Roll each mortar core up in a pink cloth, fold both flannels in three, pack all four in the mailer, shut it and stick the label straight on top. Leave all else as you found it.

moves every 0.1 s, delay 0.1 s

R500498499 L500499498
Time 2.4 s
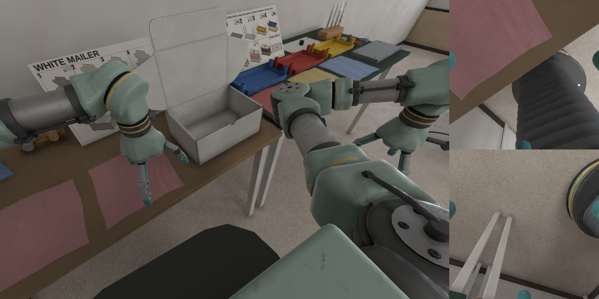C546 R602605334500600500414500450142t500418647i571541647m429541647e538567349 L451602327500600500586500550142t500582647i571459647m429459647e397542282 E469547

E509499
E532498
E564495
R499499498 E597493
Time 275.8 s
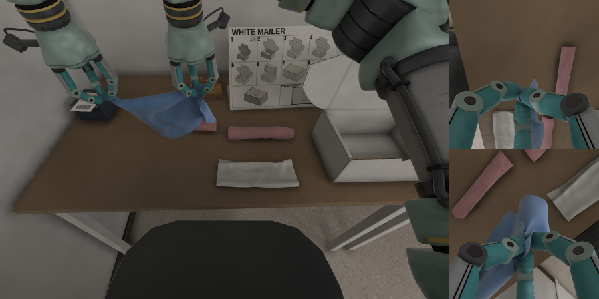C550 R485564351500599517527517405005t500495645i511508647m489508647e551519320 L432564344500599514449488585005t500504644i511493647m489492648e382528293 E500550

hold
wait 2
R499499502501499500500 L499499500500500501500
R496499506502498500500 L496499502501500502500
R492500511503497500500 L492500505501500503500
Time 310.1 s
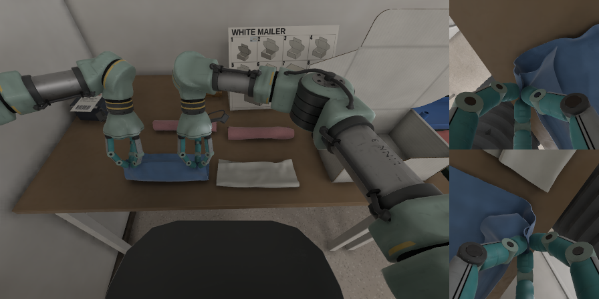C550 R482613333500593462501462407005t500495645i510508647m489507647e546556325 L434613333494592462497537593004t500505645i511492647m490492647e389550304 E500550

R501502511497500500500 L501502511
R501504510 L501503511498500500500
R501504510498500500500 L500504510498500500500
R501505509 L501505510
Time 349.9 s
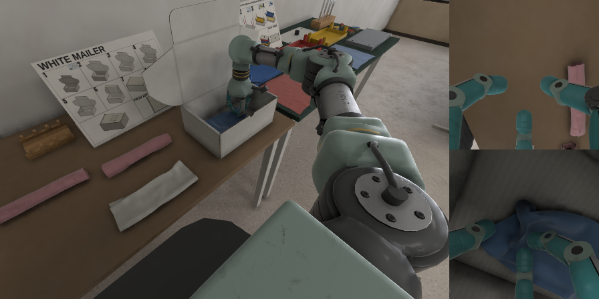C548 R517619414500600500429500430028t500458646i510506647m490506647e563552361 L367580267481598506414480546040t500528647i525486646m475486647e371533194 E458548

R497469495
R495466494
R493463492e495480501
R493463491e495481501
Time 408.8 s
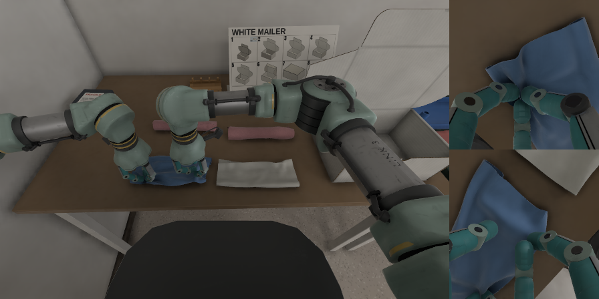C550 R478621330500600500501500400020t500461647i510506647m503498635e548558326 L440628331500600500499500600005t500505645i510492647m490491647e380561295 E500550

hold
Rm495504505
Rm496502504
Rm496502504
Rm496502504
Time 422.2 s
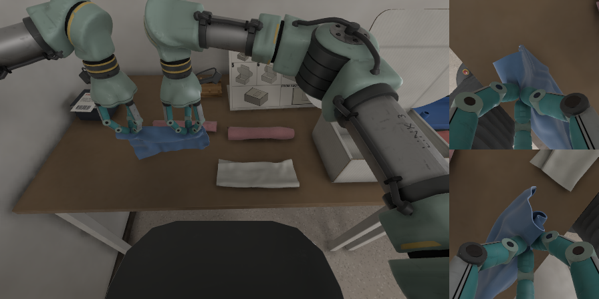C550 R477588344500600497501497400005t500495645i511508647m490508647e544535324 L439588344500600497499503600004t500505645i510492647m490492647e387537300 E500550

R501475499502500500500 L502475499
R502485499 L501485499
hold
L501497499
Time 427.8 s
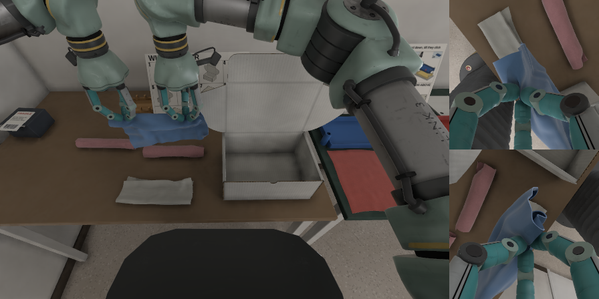C550 R478580346501600500500500400005t500495645i511508647m490508647e544529323 L440580346501600500500500600004t500505645i510492647m490492647e388534302 E500550

hold
hold
hold
hold
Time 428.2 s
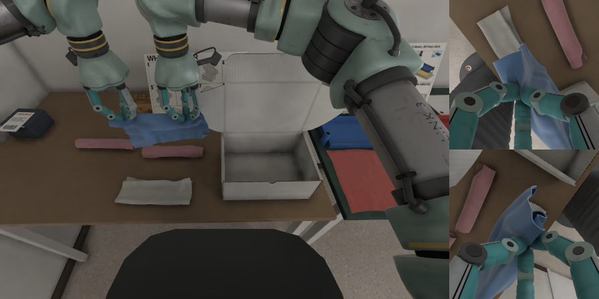C550 R477580346500600500500500400005t500495645i511508647m490508647e543529323 L440580346500600500500500600004t500505645i510492647m490492647e387534302 E500550

hold
hold
hold
hold
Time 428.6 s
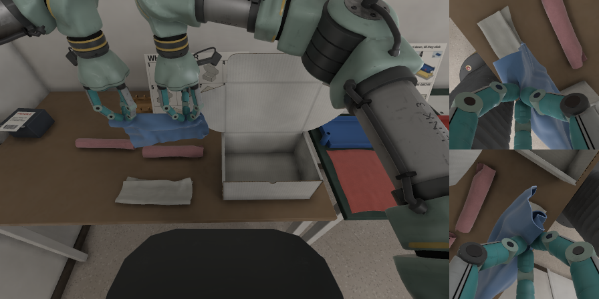C550 R478580346500600500500500400005t500495645i511508647m490508647e544529323 L440580346500600500500500600004t500505645i510492647m490492647e387534302 E500550

R507499498 L507499498
R515499498 L515499497
R527499498 L526499497
R535499498 L535498497
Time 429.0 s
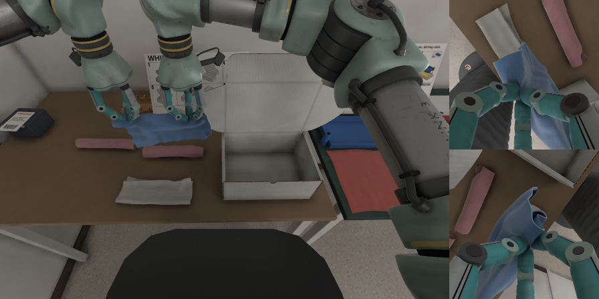C550 R481580346501600500500500400005t500495645i511508647m490508647e546529323 L443580346500600500500500600004t500505645i510492647m490492647e388534303 E500550

R540499498 L540498497
R540499497 L541498497
R540498498 L540499498
R539498498 L539499498500499500500
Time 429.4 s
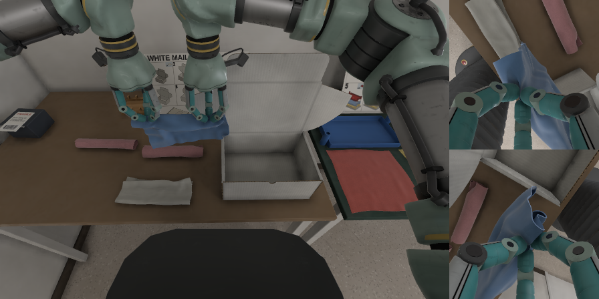C550 R493580345500600500500500400005t500495645i511508647m490508647e558529324 L456580345500600500501500600004t500505645i510492647m490492647e395534309 E500550

R539498499 L540499499
R540499499 L540499499
R541499500 L541499499
R541500500 L541499499
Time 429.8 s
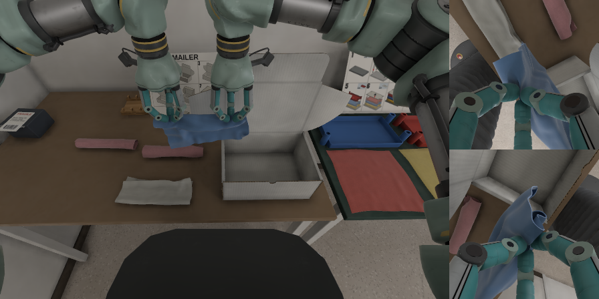C550 R507580345500600500500500400005t500495645i511508647m490508647e571529322 L470580345500600500500500600004t500505645i510492647m490492647e406533315 E500550

R540499501500499500500 L540499500
R539499501 L539499501
R537499501 L537500501
R535500501 L535500501501500500500
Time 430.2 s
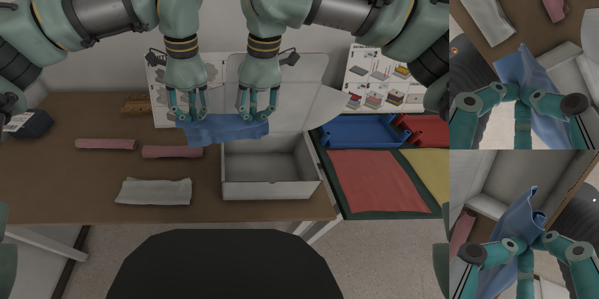C550 R521580346500600500501500400005t500495645i511508647m490508647e584531320 L483580346500600500500500600004t500505645i510492647m490492647e418533320 E500550

R533501502501500500500 L534501501502499500500
R532502503502500500500 L533502502
R532503503503500500500 L532503502503500499500
R531504503503500500500 L531504504503500499500
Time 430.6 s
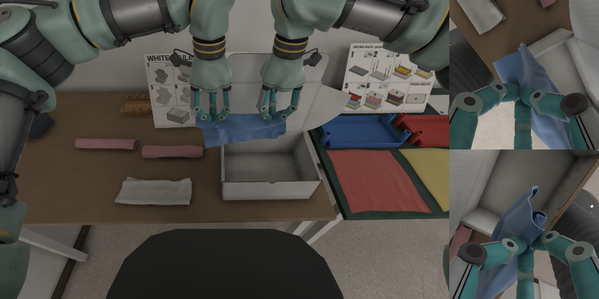C550 R533581347500600501501501400005t500495645i511508647m490508647e594533316 L496581347499600501499499600004t500505645i510492647m490492647e429533323 E500550

R531505504503500500500 L530505504504500499500
R530506505504500499500 L530506505504500500500e530508505
R530507505504500499500 L530507505505500500500
R529507506505500499500 L529507505505500500500
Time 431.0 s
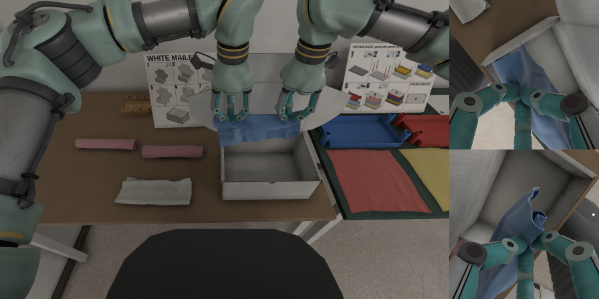C550 R543581348500600506501506400005t500495645i511508647m490508647e602534310 L506581347500600506499494600004t500505645i510492647m490492647e438532324 E500550

R525506505504500500500 L524506505504499499500
R518504503503499500500 L518504503503500499500
R510502501 L510502502
R503500500 L503500500502500500500
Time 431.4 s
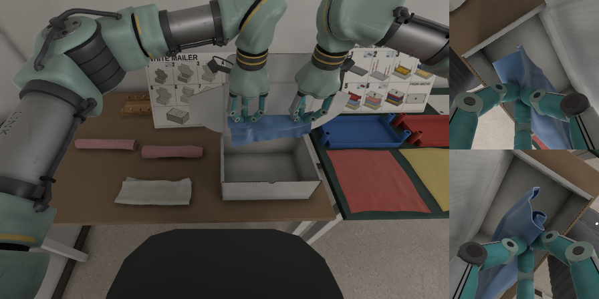C550 R552584350500600510502510400005t500495645i511508647m490508647e609538306 L514584349500600510499490600004t500505645i510492647m490492647e446534325 E500550

hold
hold
hold
hold
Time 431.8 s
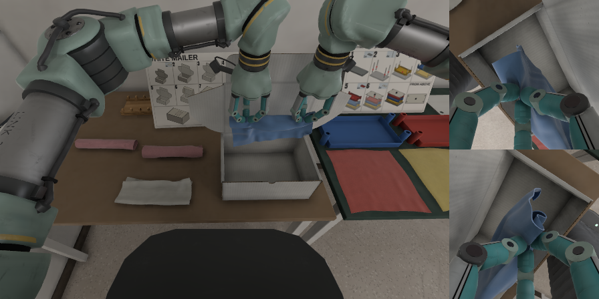C550 R552584350500599510502510401005t500495645i511508647m490508647e610539306 L515584350500599511499489599004t500505645i510492647m490492647e448534324 E500550

hold
R498498499 L498499499
R497498499 L497499498
hold
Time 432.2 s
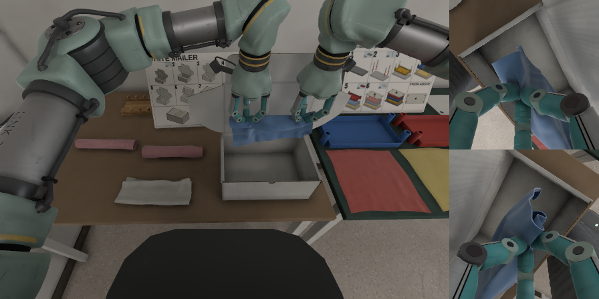C550 R552584350500599510502510401005t500495645i511508647m490508647e610539306 L515584350500599511499489599004t500505645i510492647m490492647e448534325 E500550

hold
L499499499499500500500
L499499499
hold
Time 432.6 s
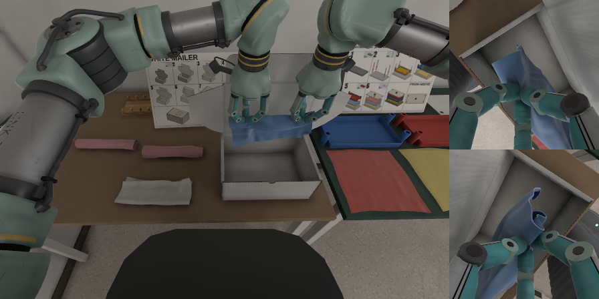C550 R552584350500599510502510401005t500495645i511508647m490508647e609539306 L515584350500599511499489599004t500505645i510492647m490492647e447534325 E500550

hold
R499502500501500500500 L499502500501500500500
R500507502503500500500 L500507502503500500500
R501515505504500500500e502521501 L501515506504500500500
R502522508506500500500 L503522509506500500500
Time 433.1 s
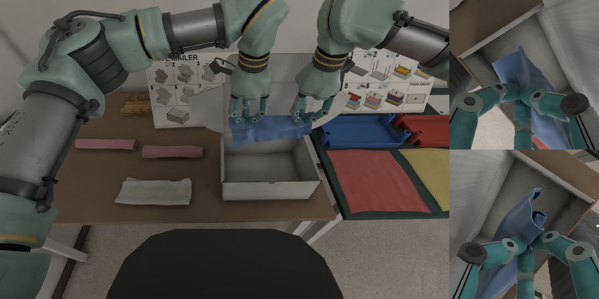C550 R552585351500599511502511401005t500495645i511508647m490508647e610540306 L515585350500599511499489599004t500505645i510492647m490492647e448535325 E500550

R503527510507500500500 L503527511507500500500
R503529511508501500500 L503529511508500499500
R502529510508501500500 L502529510508500499500
R501529509508500500500 L501529509508500500500
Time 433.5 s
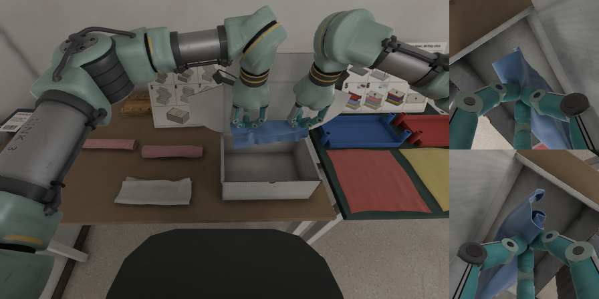C550 R553594355500598519502519402005t500495645i511508647m490508647e611549306 L516594354500598519499481598004t500505645i510492647m490492647e448541325 E500550

R500528509507500500500 L500528509507500500500
R500527508507500500500 L500527507507500500500
R500525507507500500500 L499526507507500500500
R499525506507500500500 L499525506507500500500
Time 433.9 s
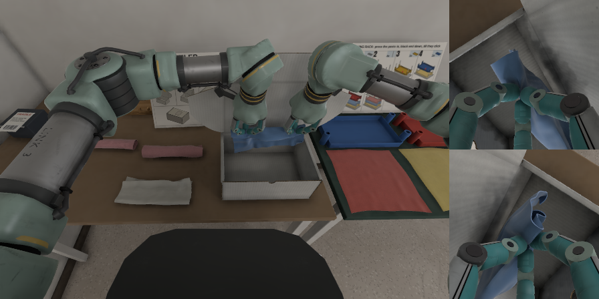C550 R554604359500596527501527404005t500495645i511508647m490508647e612558305 L517604358500596527499473596004t500505645i510492647m490492647e448548326 E500550

R499524504505500500500 L498524504
R499523501 L499523501
R499520497499500500500 L499521498499500499500
R499518494494500500500 L499518494494500499500
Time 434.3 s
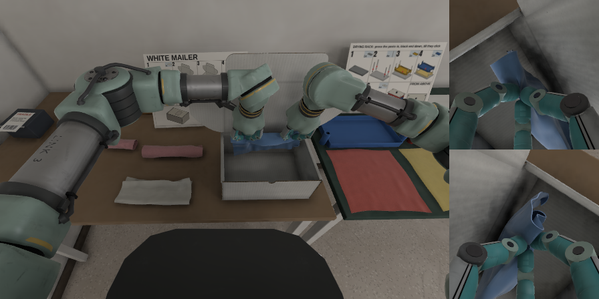C550 R554613361500594533501533406005t500495645i511508647m490508647e612566303 L517613360500594533499467594004t500505645i510492647m490492647e448554326 E500550

R499515490490500500500 L499515490490500500500
R499514488488500500500 L499514488487500500500
R499513487487500500500 L499513487487500500500
R499512487488500500500 L499512487488500500500
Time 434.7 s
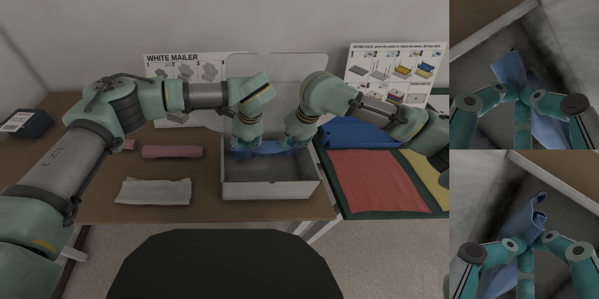C550 R554620358500597524501524403005t500495645i511508647m490508647e611568303 L517620358500597523499477597004t500505645i510492647m490492647e449558326 E500550

R499510487489500500500 L499510487489500500500
R499509487490500500500 L499509487490500500500
R499508487490500500500 L499509487490500500500
R499508487490500500500 L499509487491500500500
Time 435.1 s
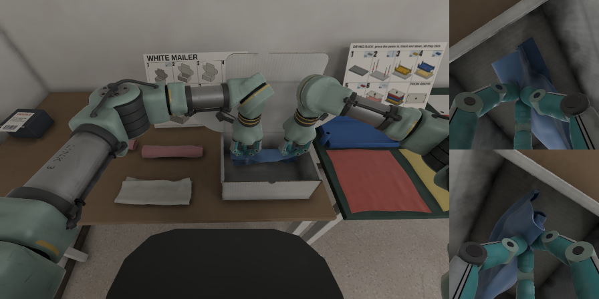C550 R554625354500600510501510400005t500495645i511508647m490508647e610568304 L517624353500600509499491600004t500505645i510492647m490492647e450561325 E500550

R499507487491500500500 L500508487491500500500
R499507486491500500500 L500507486492500500500
R499506485492500500500 L499506485492500500500
R499505485493500500500 L499505484493500500500e502511498
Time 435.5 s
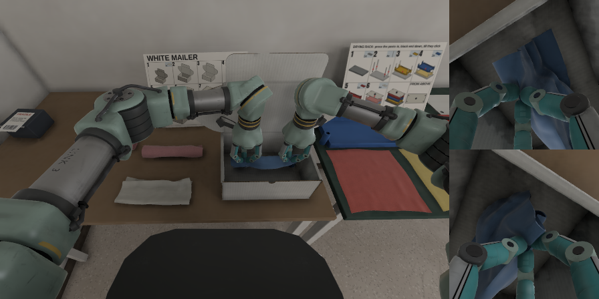C550 R554628349499600498501498400005t500495645i511508647m490508647e609568305 L517628349499600498498502600004t500505645i510492647m490492647e451564325 E500550

R499505485493500500500 L499505485493500500500
R500505484493500499500 L499505485494500500500
R500504484494500499500 L499504484494500500500
R499503484495500500500 L499503484494500500500
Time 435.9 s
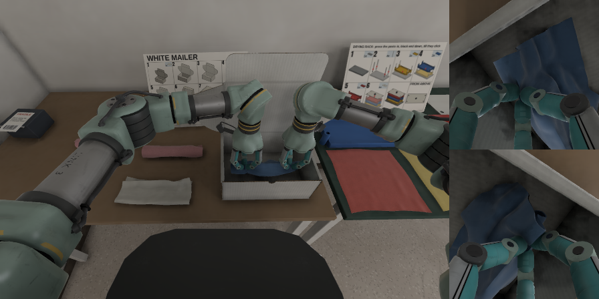C550 R554630344499599489501489401005t500495645i511508647m490508647e609569305 L517630343499599490498510599004t500505645i510492647m490492647e451567324 E500550

R499502486496500500500 L499502485495500500500
R499501488496500500500 L499501488
R499500491 L499500491498500499500
hold
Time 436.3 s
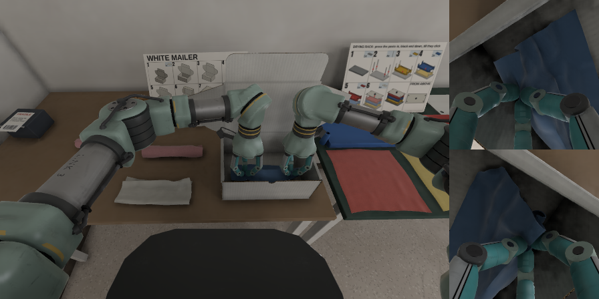C550 R554632339500599484501484401005t500495645i511508647m490508647e609569305 L517632338499599484499516599004t500505645i510492647m490492647e451569324 E500550

hold
hold
hold
R500500498 L499501497
R499502496 L499502496
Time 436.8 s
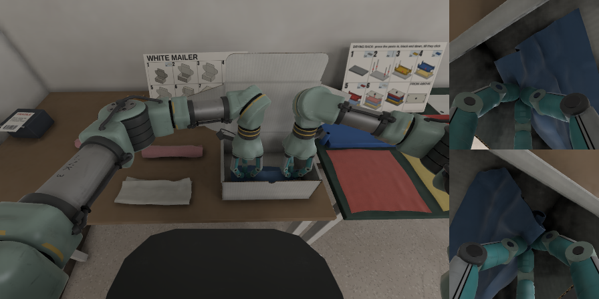C550 R554632338500598482501482402005t500495645i511508647m490508647e610569304 L517632337500598483499517598004t500505645i510492647m490492647e451569324 E500550

R499505494 L499505494
R499507494 L499507494
R500509495 L499510495
R500510497 L499510497
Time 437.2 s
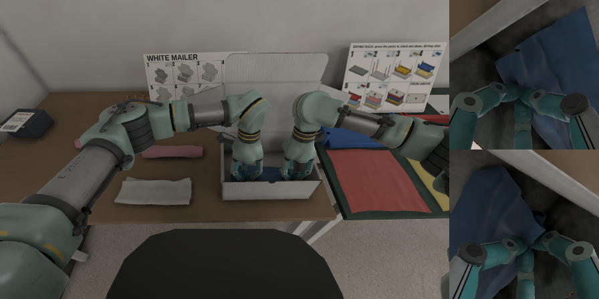C550 R554634336500598482501482402005t500495645i511508647m490508647e610570304 L517634336500598482499518598004t500505645i510492647m490492647e450571324 E500550

R499510499 L499511499
R499510502 L499510501
R499509504501500500500 L499509504501500500500
R499507506 L499507507
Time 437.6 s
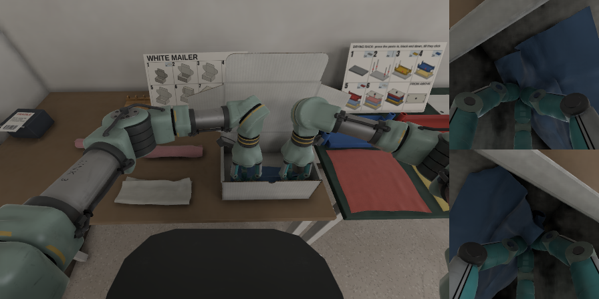C550 R554638337500598482501482402005t500495645i511508647m490508647e610573303 L517638336500598483499517598004t500504645i510492647m490492647e451573323 E500550

R499505508502500500500 L499505508502500500500
R499504509503500500500 L499504509503500500500
R499503510 L499503510503500500500
R499503511503500500500 L499503511503500500500
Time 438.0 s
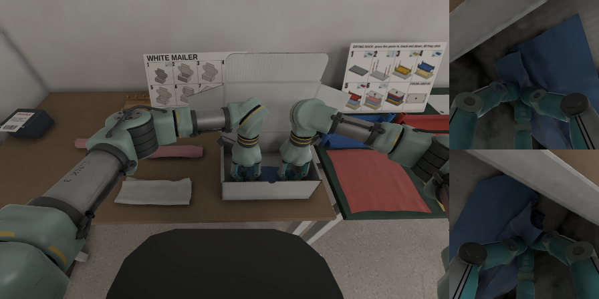C550 R554641340500599485501485401005t500495645i511508647m490508647e608575303 L517641339500599485499515599004t500504645i510492647m490492647e452574323 E500550

R498502511503500500500 L499502511
R499502511503500500500 L498502511503500500500
R499501510 L499502510
R499501510502500500500 L499502510503500500500
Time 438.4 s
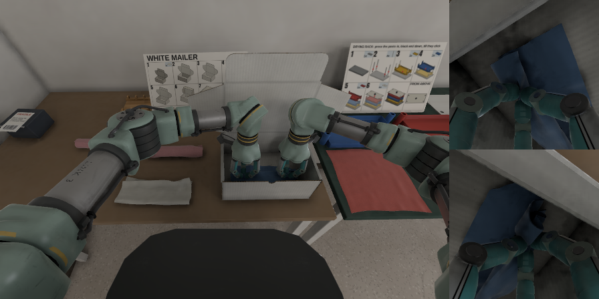C550 R554642344499599488501488401005t500495645i511508647m490508647e607576304 L517642344500599488499512599004t500505645i510492647m490492647e453574323 E500550

R499501510503500500500 L499501510
R499501510 L499501510503500500500
R499501509502500499500 L499500509
R499500507502500499500 L499500507
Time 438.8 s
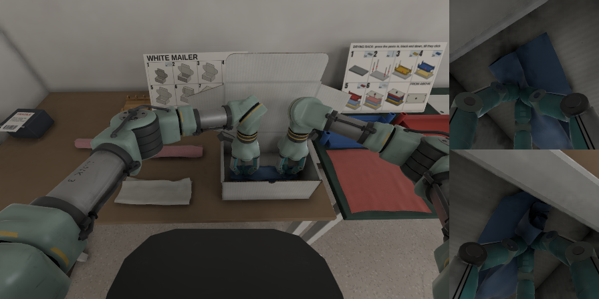C550 R554643348499600490501490401005t500495645i511508647m490508647e605577305 L517643348500600490499510600004t500505645i510492647m490492647e454574322 E500550

hold
hold
hold
hold
R499494498 L498494498501500500500
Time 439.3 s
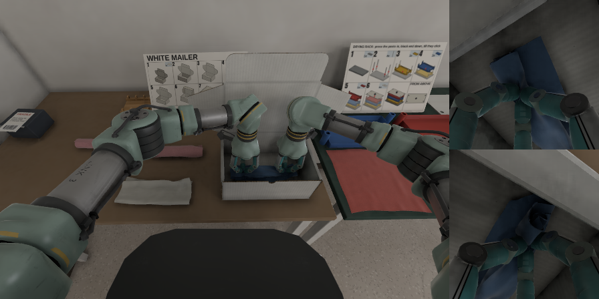C550 R554643350500600492501492400005t500495645i511508647m490508647e604577305 L517643349500600491499509600004t500505645i510492647m490492647e455574322 E500550

R499488498501500500500 L498488498502500500500
R499480497502500500500 L499481497503500500500
R499475496503500500500 L499476496503500500500
R499472496503500500500e506489499 L500473495503500500500
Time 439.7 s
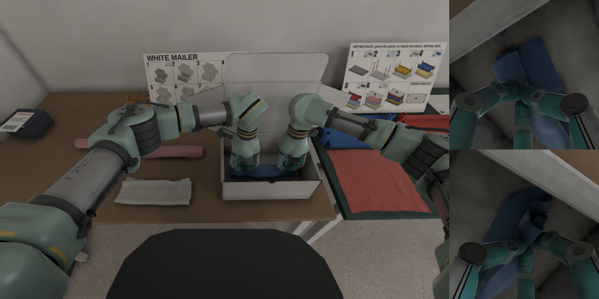C550 R554639349500600493501493400005t500495645i511508647m490508647e605576305 L517639349499600493499507600004t500505645i510492647m490492647e454572323 E500550

R499471496503500500500 L499470496
R499468497503500500500 L499468496502500500500
R499465497 L499464497502500499500
R499462497502500500500 L499462496502500500500
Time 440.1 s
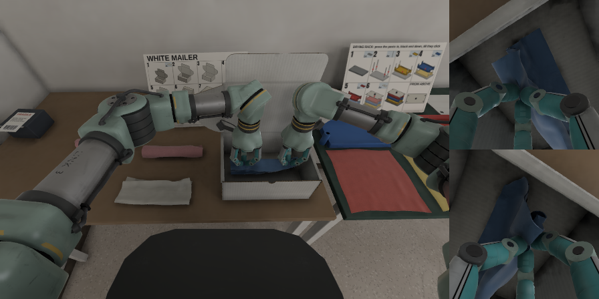C550 R554629349500600497501497400005t500495645i511508647m490508647e608571305 L517629348499600497499503600004t500505645i510492647m490492647e452566324 E500550

R499459497502500500500 L499459497502500500500
R499458497 L499458497502500500500e499478502
R499457497501500500500 L499458496
R499457496501500500500 L499458496501500500500
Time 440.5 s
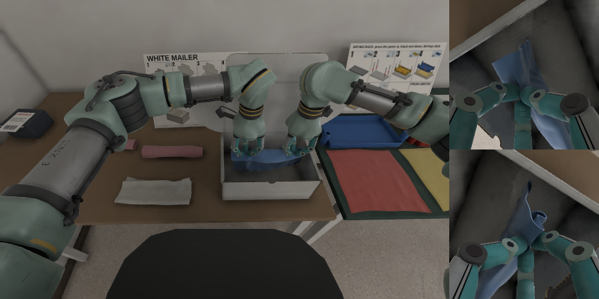C550 R554616348500600499501499400005t500495645i511508647m490508647e610562306 L517615347500600499498501600004t500505645i510492647m490492647e450557326 E500550

R499456496 L499456496
R499454495 L499454495
R499452495 L499453494
R499451494 L499452493
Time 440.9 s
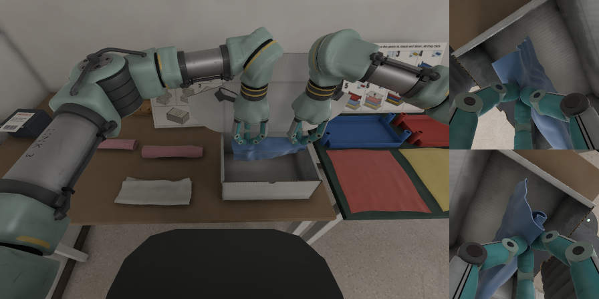C550 R554600347500600500501500400005t500495645i511508647m490508647e611551306 L517600346500600500499500600004t500505645i510492647m490492647e450547326 E500550

R499452492 L498452492
R494458487 L493457488
R486465483 L485465483
R470477482 L471478482
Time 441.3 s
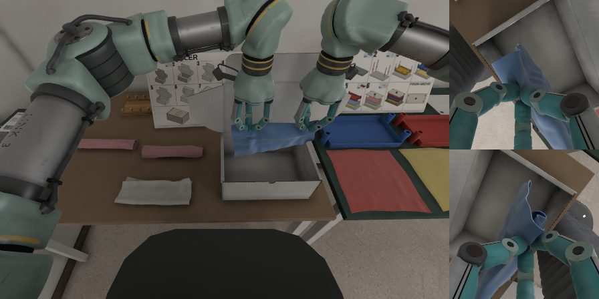C550 R553585344499600500501500400005t500495645i511508647m490508647e611539305 L516585343500600500499500600004t500505645i510492647m490492647e449536325 E500550

R457487484 L457488484
R447495487 L448495488500501500500
R444497489 L445497490e449504494
R445498491500501500500 L445498491
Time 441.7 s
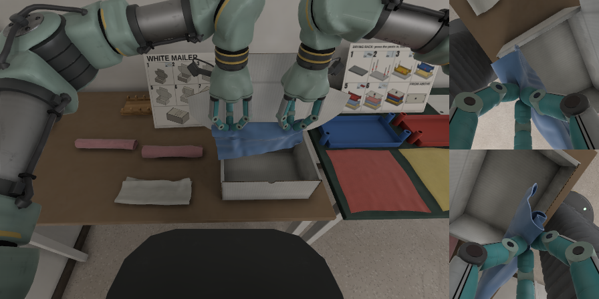C550 R539580339500600500501500400005t500495645i511508647m490508647e603532309 L501580339500600500499500600004t500505645i510492647m490492647e436533324 E500550

R446498491 L446498492
R446498492 L446498492
R446498492e452498518 L446498492
R446498492e451499516 L445499493
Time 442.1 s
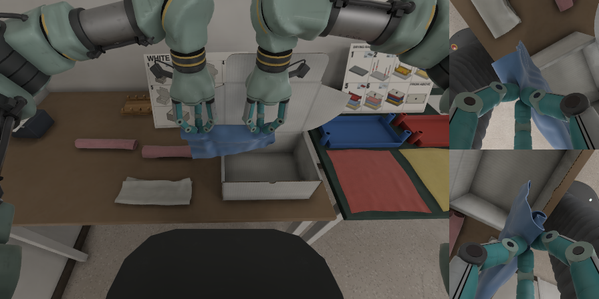C550 R520582338500600500500500400005t500495645i511508647m490508647e590531317 L483582337500600500500500600004t500505645i510492647m490492647e419536321 E500550

R445498492e449500514 L445499493499501500500
R445499493500501500500 L445499494
R446499493 L446498494
R447499493 L447498494
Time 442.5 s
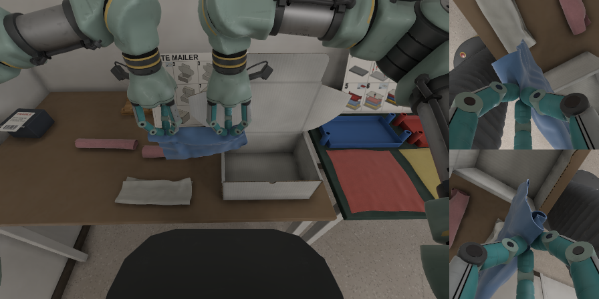C550 R501582336500600500500500400005t500495645i511508647m490508647e572529322 L464582336500600500500500600004t500505645i510492647m490492647e401536313 E500550

R448498493 L449498494500501501500
R456498494 L456499494
R467499495 L467499495
R482499497 L482499497
